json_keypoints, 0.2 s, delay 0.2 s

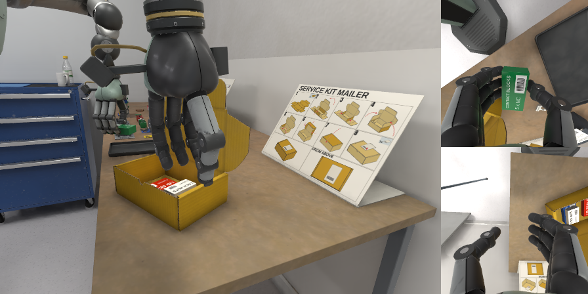R 370 -343 199, 11 0 -99, -5 100 0, 49, tips 0 -34 145, 23 32 146, 0 33 147, -23 33 147. L 331 200 128, 2 -3 -100, 65 76 -1, 36, tips 0 27 144, 23 -26 146, 0 -26 146, -23 -26 147. Base. Camera 264 -607 310, 46 83 -31, 88 -47 3
{"right": {"points": [356.7, -343.5, 317.8, 371.5, -377.4, 198.6, 368.0, -308.7, 198.5], "thumb": [0.0, -34.0, 144.7], "index": [23.0, 32.2, 146.1], "middle": [0.0, 32.5, 147.0], "ring": [-23.0, 32.9, 147.0]}, "left": {"points": [328.5, 202.9, 247.5, 348.8, 221.1, 127.4, 312.7, 178.6, 127.8], "thumb": [0.0, 27.3, 144.0], "index": [23.0, -26.3, 146.4], "middle": [0.0, -26.1, 146.3], "ring": [-23.0, -25.9, 146.6]}, "base": [0.0, 0.0, 0.000]}

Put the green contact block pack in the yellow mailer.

{"right": {"points": [357.6, -344.3, 317.6, 372.5, -378.1, 198.4, 369.0, -309.5, 198.3], "thumb": [0.0, -33.9, 144.7], "index": [23.0, 31.7, 145.8], "middle": [0.0, 32.4, 147.0], "ring": [-23.0, 32.8, 147.0]}, "left": {"points": [325.5, 112.8, 247.8, 333.7, 132.1, 127.8, 324.5, 91.8, 127.8], "thumb": [0.0, -2.1, 131.3], "index": [23.0, -8.3, 141.5], "middle": [0.0, -9.2, 141.4], "ring": [-23.0, -7.9, 141.5]}, "base": [0.1, 0.0, 0.000]}
